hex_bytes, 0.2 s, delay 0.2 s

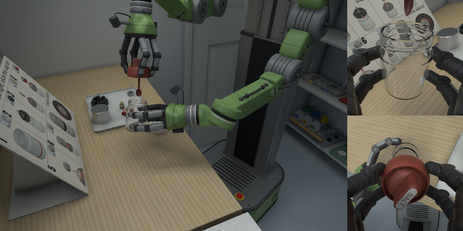R -102 315 672, -8 94 -33, -69 19 70, 48, tips 19 -31 146, 18 33 146, -18 34 146, -18 -33 146. L -111 446 625, -97 16 17, 22 35 91, 56, tips 19 37 146, 18 -35 146, -18 -36 146, -18 37 146. Base. Camera 571, -1 58 82, 100 1 0

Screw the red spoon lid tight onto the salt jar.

80080481A800800800BCB80080080080080080D800800800800800800800800800800800800ACD800800800800800800800800800800800800800800800
